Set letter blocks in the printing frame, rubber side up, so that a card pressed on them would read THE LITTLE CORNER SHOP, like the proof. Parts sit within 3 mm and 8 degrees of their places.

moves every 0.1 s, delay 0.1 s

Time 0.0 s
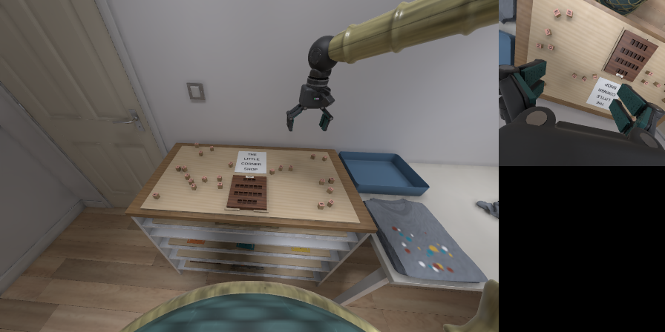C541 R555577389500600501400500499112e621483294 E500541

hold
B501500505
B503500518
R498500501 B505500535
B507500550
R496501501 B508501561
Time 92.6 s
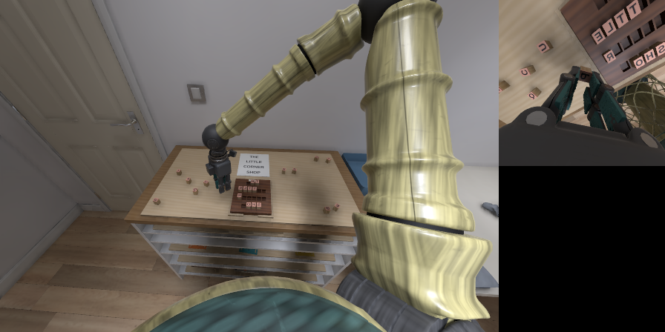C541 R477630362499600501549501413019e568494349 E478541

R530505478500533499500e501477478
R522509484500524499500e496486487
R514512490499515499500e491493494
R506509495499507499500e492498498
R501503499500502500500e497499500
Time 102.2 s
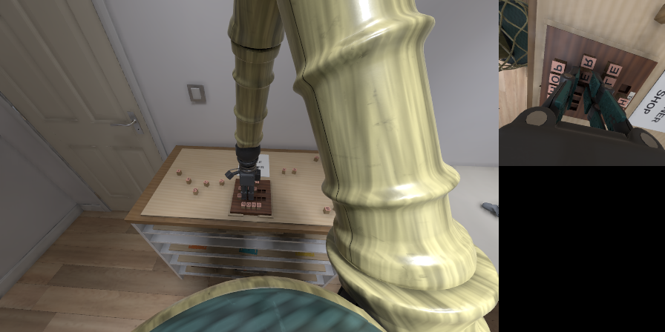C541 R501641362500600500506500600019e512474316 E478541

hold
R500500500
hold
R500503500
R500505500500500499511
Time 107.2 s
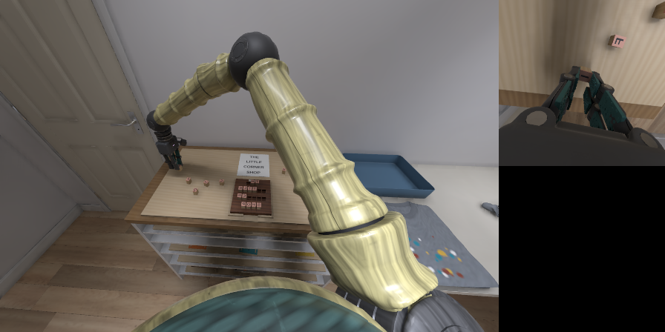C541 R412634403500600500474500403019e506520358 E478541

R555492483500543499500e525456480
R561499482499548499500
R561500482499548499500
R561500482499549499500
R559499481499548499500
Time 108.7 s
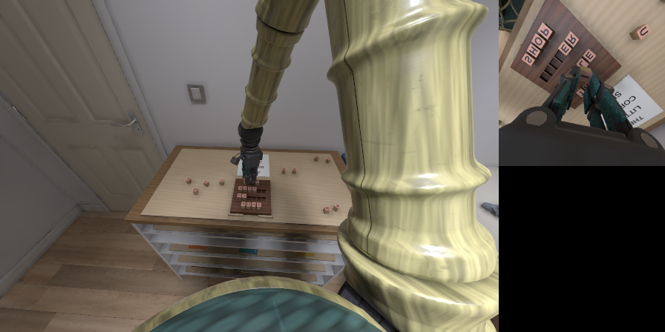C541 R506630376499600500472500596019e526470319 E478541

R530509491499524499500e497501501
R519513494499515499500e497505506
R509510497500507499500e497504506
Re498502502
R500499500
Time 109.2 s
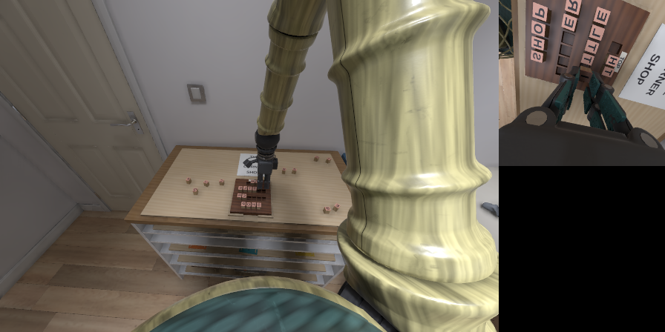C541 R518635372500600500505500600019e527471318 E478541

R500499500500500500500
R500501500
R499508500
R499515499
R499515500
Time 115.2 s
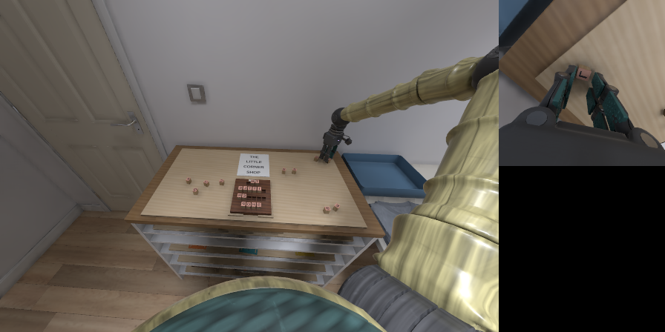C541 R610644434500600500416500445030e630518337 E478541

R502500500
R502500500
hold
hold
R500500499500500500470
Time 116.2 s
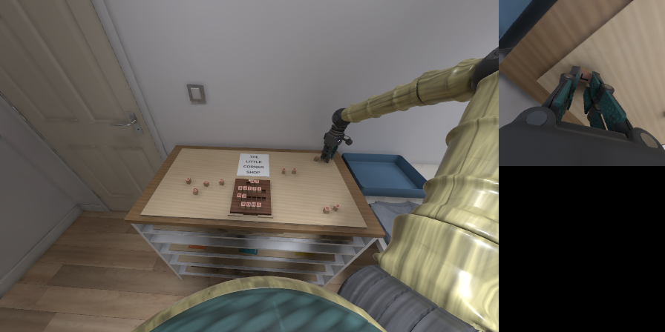C541 R612645434500600500416500445019e631519337 E478541

R493472496500505500500e498483490
R483465489500511499500e492473487
R471467480500519499500
R457480471499529499500
R446491464499536500500
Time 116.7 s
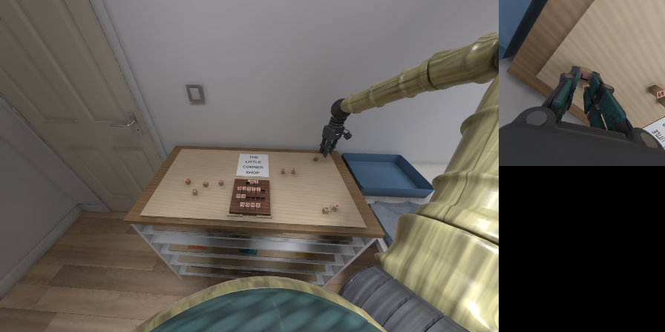C542 R602632427500600501406500465019e625508331 E478541

R442497461499538500500e452462499
R442498461499539500500e449466499
R443499461500539500500e445469500
R445500462500539500500e441470499
R448501464499539501500e438474497
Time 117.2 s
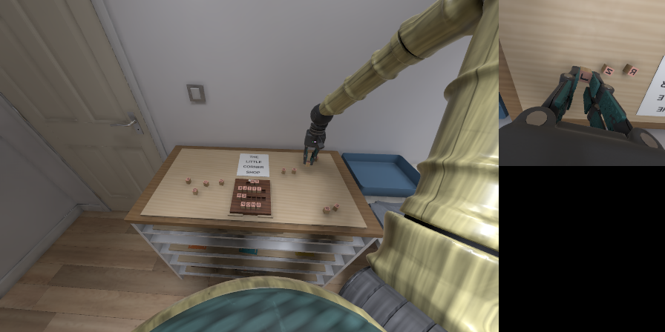C541 R573630407501600501406501535019e598485330 E478541

R449502464499539501500e435477495
R447501464499539501500
R443498462500539500500
R443498462500538500500
R447500463500537500500
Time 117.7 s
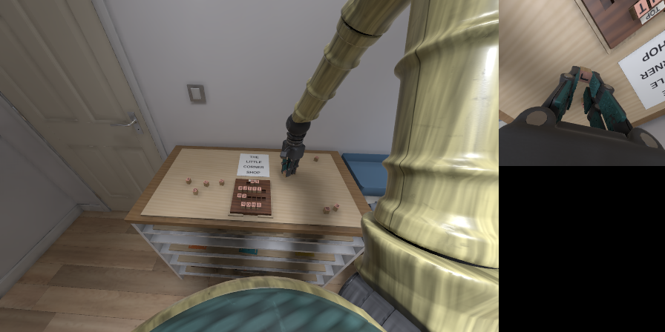C541 R545630387501600501453500588019e561472326 E478541

R453503468499534501500e448493485
R461505474499528501500
R472510482500519501500
R482512489500512501500
R491509495
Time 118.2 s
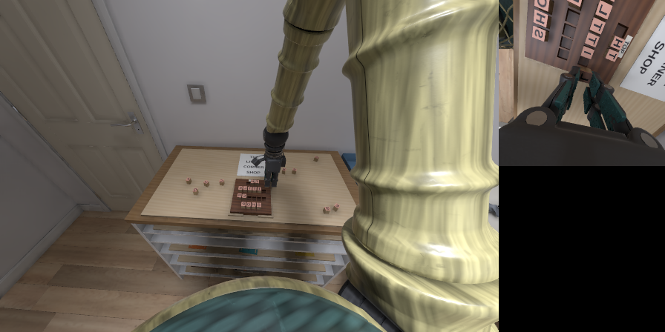C541 R525634373501600501502499600019e532469318 E478541

hold
hold
R500499500500500500500
R502497500
R511490500
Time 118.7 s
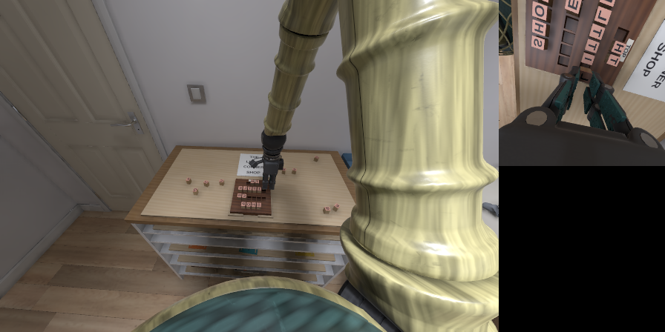C541 R523635372500600500505500600019e531470319 E478541

R522484498
R533487496
R539496496
R537504498
R532509498
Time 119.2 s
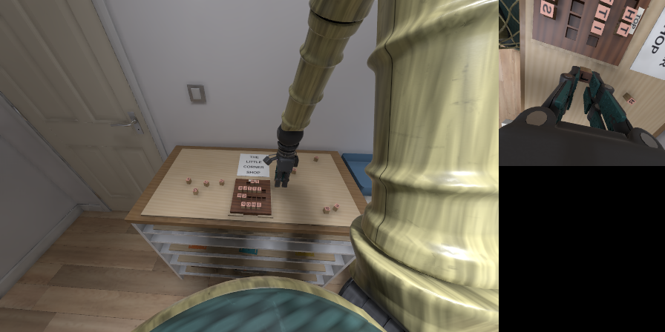C541 R538631371499600500505500600019e540466316 E478541

R522516498
R513520498e510511519
R505514499
R501505500
hold
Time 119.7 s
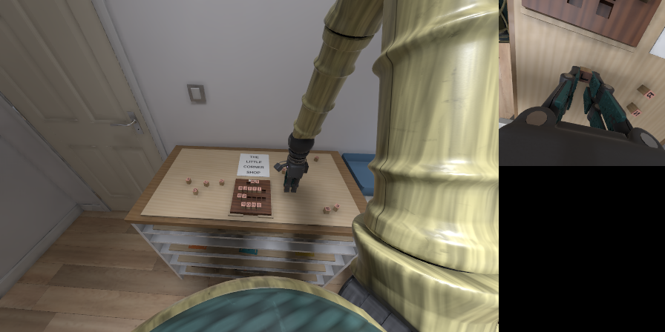C541 R547638370500600500505500600019e548470322 E478541

hold
hold
hold
hold
hold
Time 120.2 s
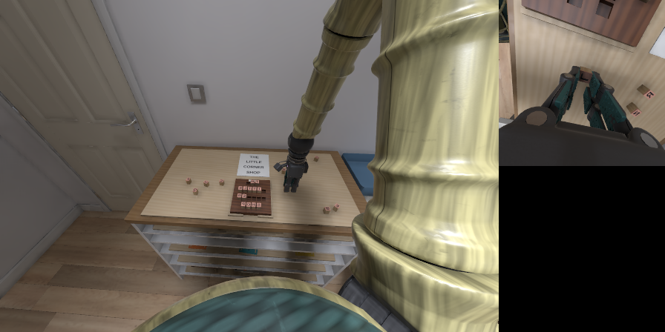C541 R547638371500600500505500600019e548470323 E478541

R499511500
R499521500
R500521500
R500513500500500500511
hold
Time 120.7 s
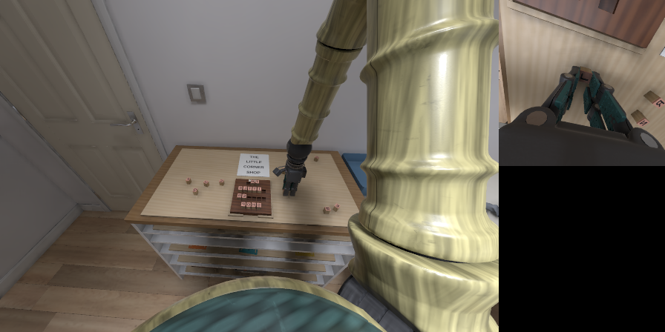C541 R547645370500600500505500600019e547474328 E478541

hold
hold
R500499500
R500489499
R500480499
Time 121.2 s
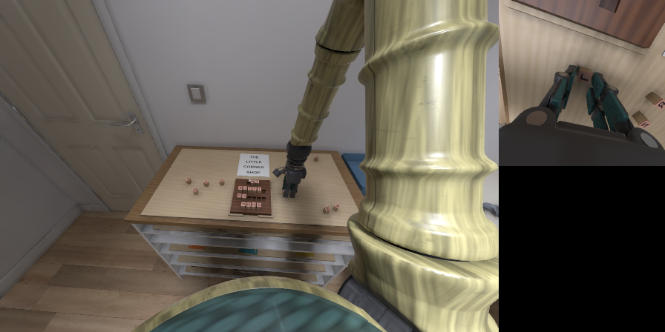C541 R547645370500600500505500600030e547475330 E478541

R499484499
hold
hold
hold
R500506501
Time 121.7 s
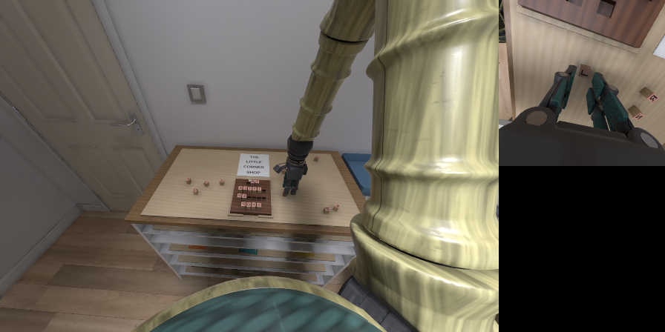C541 R547640370500600500505500600030e547471325 E478541

R500512501
R500513502
R500508501
R500502499
hold
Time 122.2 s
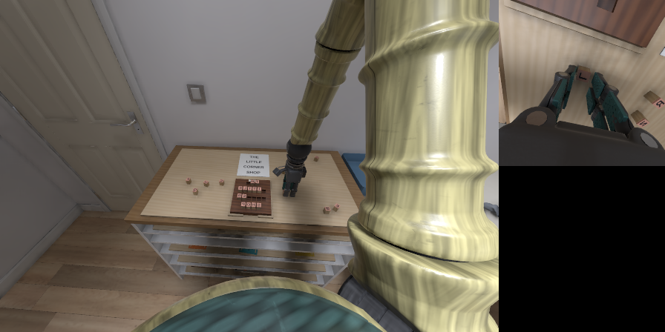C541 R547645371500600500505500600030e547475329 E478541

R500500500500499500470
hold
hold
R499499499
R499497499
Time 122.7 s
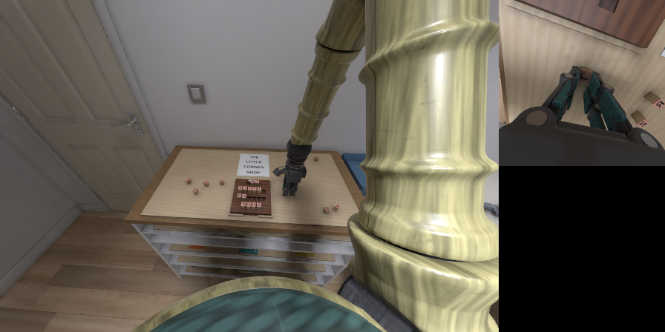C541 R547645371500600500504500600019e547475330 E478541

R497486500
R494474500
R486466500
R478467500e489483470
R469479502500501500500
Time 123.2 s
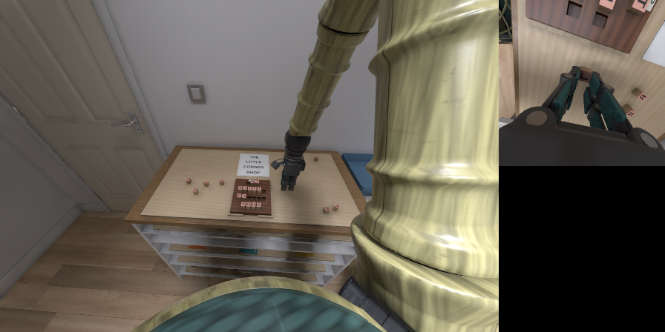C541 R543634371500600500504500600019e545469321 E478541

R463493503
R464502503
R468506502
R477510501
R487513501
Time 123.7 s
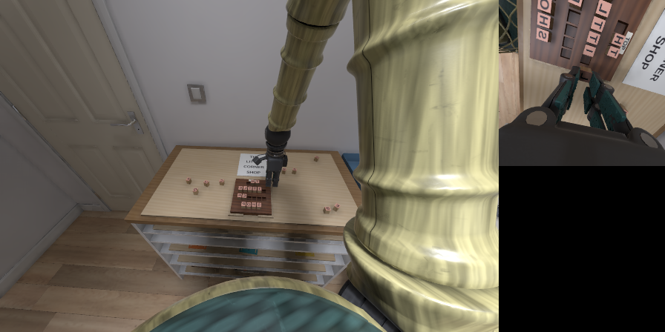C541 R526631372501600500505500600019e533468316 E478541

R494509501
hold
hold
hold
hold
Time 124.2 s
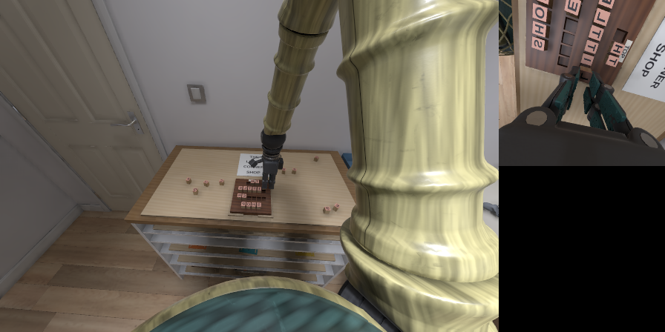C541 R523634372500600500505500600019e530470319 E478541

hold
R500508500
R500516499
R500517500
R500511500
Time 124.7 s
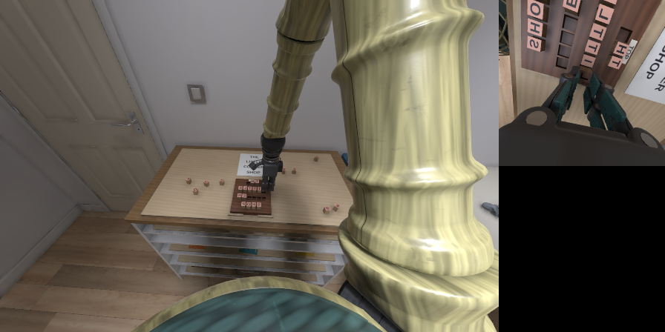C541 R523639372500600500505500600019e530472322 E478541

hold
hold
R499500500
hold
R500501500
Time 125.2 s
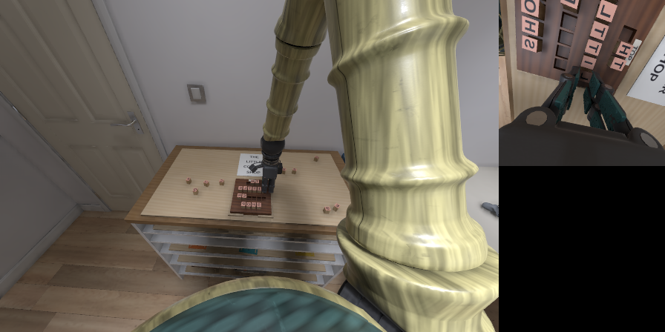C541 R523641372500600500505500600019e530473324 E478541

R500503500
R500505500500500500511
R500504500
hold
R500500499
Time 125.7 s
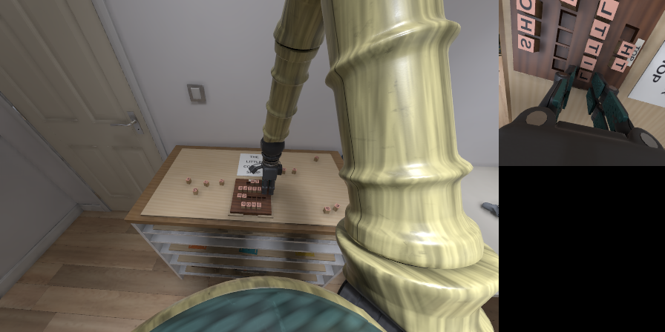C541 R523643372500600500505500600030e529475326 E478541

R500498500
R501487502500499500500
R504475504500496500500
R512476510500490500500
R520486519500483500500e531496502
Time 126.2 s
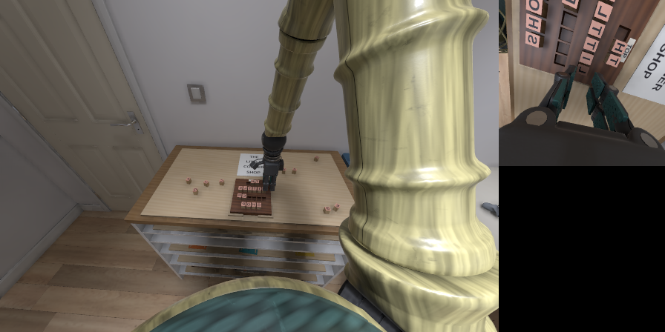C541 R524636374500600500501500600030e531472322 E478541

R530495530500475500500
R537499538500468500500
R541500539500465500500
R540500539500465500500
R540501539500465500500
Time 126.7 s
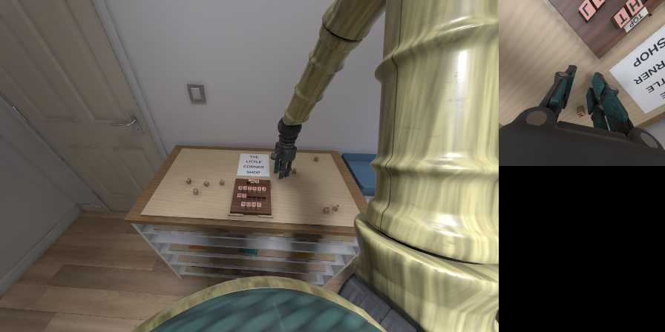C541 R542633391500600500450500587030e554474328 E478541

R540502539501466500500e558520515
R536504535501469500500
R530507528501474500500
R520513520501482500500
R511516512500489499500
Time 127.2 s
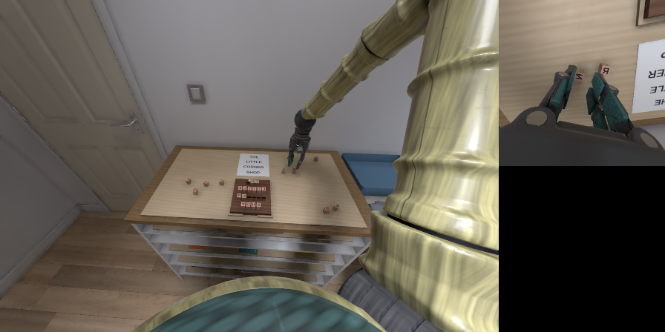C541 R561636409499600500412500547030e582485336 E478541

R504511505500494499500
R500504501
hold
hold
hold
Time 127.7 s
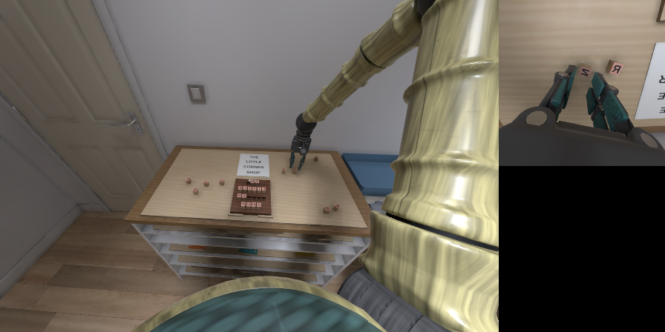C541 R563640412500600500408500540030e586489340 E478541

hold
R499499500
hold
hold
hold
